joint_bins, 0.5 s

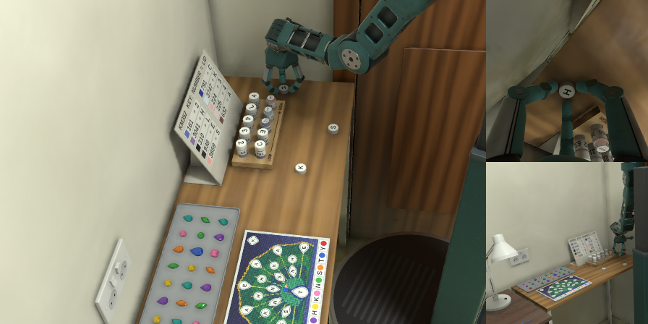R joints 14 21 60 -33 -55 -123, 514 -157 21, 0 0 -100, -53 85 0, 35, tips 0 -26 152, 22 13 152, -22 13 152. Torso joints 778. Base. Camera -205 1067 1258, 40 -55 -74, -86 -51 -9

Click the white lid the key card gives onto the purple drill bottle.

128 131 118 125 133 134 35 128 131 128 126 127 128 132 126 128 128 128 128 128
